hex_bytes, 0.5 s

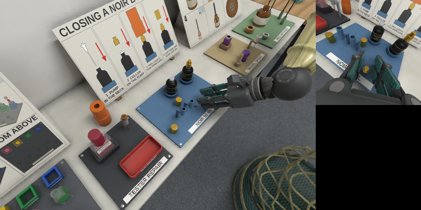R 156 483 349, -70 66 29, 38 0 92, 29. Base. Camera 524, -1 83 56, 100 2 0

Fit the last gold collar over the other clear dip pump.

7B4803839800800800BE5800800800
